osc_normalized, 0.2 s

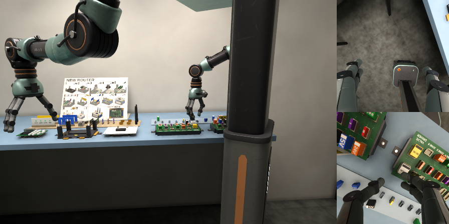R 224 -429 76, 1 -1 -100, 42 91 0, 34, tips 0 -27 145, 12 25 147, -12 25 146. L 545 238 156, 0 0 -100, 0 -100 0, 126, tips 0 75 145, 12 -74 147, -12 -74 147. Base. Camera -186 606 334, 48 -85 -21, -87 -49 -1

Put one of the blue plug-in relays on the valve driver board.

[-0.056, -0.239, 0.000, 0.008, -0.007, -0.659, 0.46, 0.000, 0.000, 0.000, 0.000, 0.000, 0.000, 0.000, 0.000, 0.000, 0.000, -0.003, 0.001, 0.000, 0.000, 0.000, -1.00, 0.000, 0.000, 0.000, 0.000, 0.000, 0.000, 0.000, 0.000, 0.000, 0.000, 0.000, 0.000]
